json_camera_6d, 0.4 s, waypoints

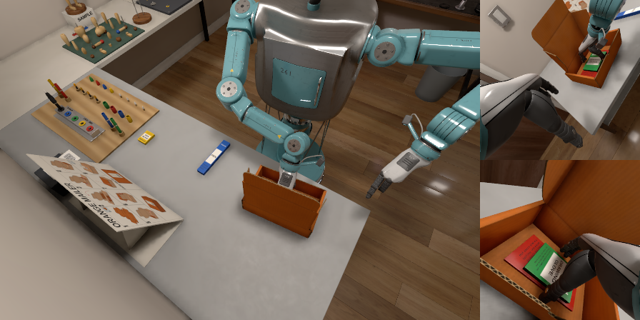R 153 141 886, 5 55 83, -45 76 -47, 96, tips 15 -8 124, 21 105 124, 4 102 125. L 414 71 734, 5 55 83, 80 -52 29, 69, tips 15 10 124, 15 -104 124, 6 -43 74. Base. Camera 853, -5 -55 -83
{"right": {"position": [0.153, 0.141, 0.886], "rotation": [0.891, 0.353, -0.285, -0.451, 0.758, -0.471], "gripper": 0.096, "thumb": [0.015, -0.008, 0.124], "index": [0.021, 0.105, 0.124], "middle": [0.004, 0.102, 0.125]}, "left": {"position": [0.414, 0.071, 0.734], "rotation": [-0.594, -0.654, 0.469, 0.803, -0.520, 0.292], "gripper": 0.069, "thumb": [0.015, 0.010, 0.124], "index": [0.015, -0.104, 0.124], "middle": [0.006, -0.043, 0.074]}, "base": [0.000, 0.000, 0.000]}

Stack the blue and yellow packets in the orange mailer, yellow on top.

{"right": {"position": [0.149, 0.086, 0.829], "rotation": [0.891, 0.352, -0.285, -0.450, 0.758, -0.472], "gripper": 0.095, "thumb": [0.015, -0.008, 0.124], "index": [0.021, 0.102, 0.126], "middle": [0.004, 0.102, 0.125]}, "left": {"position": [0.412, 0.070, 0.735], "rotation": [-0.594, -0.654, 0.469, 0.803, -0.520, 0.293], "gripper": 0.069, "thumb": [0.015, 0.011, 0.123], "index": [0.015, -0.104, 0.124], "middle": [0.006, -0.043, 0.074]}, "base": [0.000, 0.000, 0.000]}
